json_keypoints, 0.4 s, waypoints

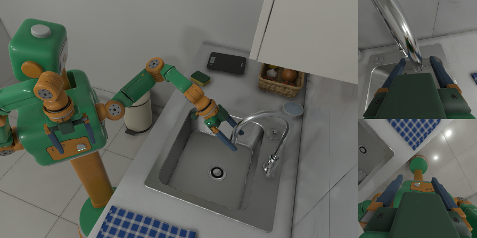R 224 45 1188, 0 0 -100, 0 -100 0, 80. L 335 549 1082, 58 49 -64, 64 -77 -1, 67. Camera 754 131 1820, -60 27 -75, 40 92 1
{"right": {"points": [224.5, 44.6, 1308.0, 224.1, 94.6, 1188.0, 224.2, -5.4, 1188.0]}, "left": {"points": [265.3, 489.9, 1159.6, 363.2, 515.9, 1081.9, 307.7, 582.7, 1082.9]}}

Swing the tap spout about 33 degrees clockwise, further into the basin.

{"right": {"points": [223.7, 45.1, 1308.2, 223.3, 95.1, 1188.2, 223.5, -4.9, 1188.2]}, "left": {"points": [242.6, 468.4, 1187.0, 343.8, 490.7, 1108.6, 279.0, 566.7, 1110.2]}}
